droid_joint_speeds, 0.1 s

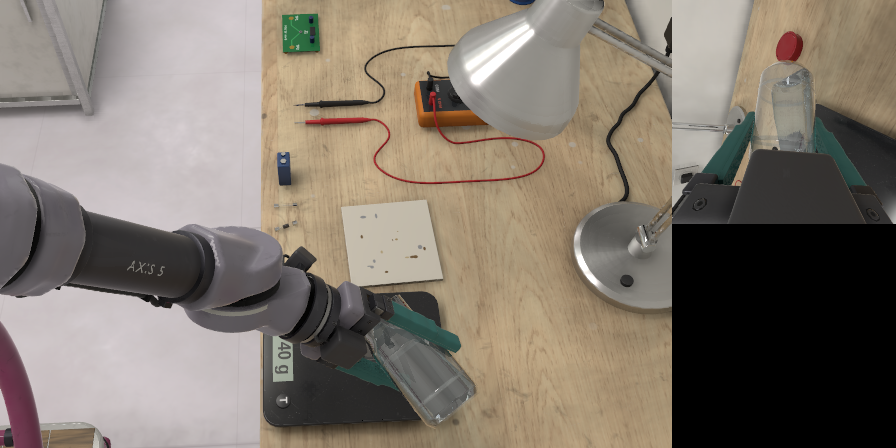R joints 127 51 37 111 -163 37 -165, 112 -810 111, -10 -78 -62, -23 62 -75, 67. Camera -262 -700 901, 58 -3 -82, -5 -100 0

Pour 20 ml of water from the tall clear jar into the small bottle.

[0.00, 0.00, 0.00, 0.00, 0.00, 0.00, 0.00, 0.29]
